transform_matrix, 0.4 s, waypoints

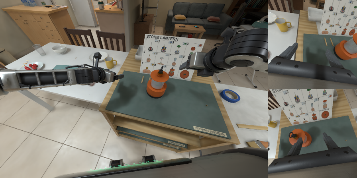R 410 -296 1073, 64 -12 -76, -26 -96 -6, 70. L 537 63 969, 69 -45 -57, -54 -84 0, 97. Base. Head -6 51. Camera 116 -8 1326, 63 -7 -78, -11 -99 0
right matrix: 0.724 -0.255 0.641 0.410 -0.232 -0.965 -0.123 -0.296 0.650 -0.060 -0.758 1.073; gripper: 0.070
left matrix: 0.479 -0.541 0.691 0.537 -0.305 -0.841 -0.447 0.063 0.823 0.003 -0.568 0.969; gripper: 0.097
base: 0.000 0.000 0.000
head: -0.107 0.890

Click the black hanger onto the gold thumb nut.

done
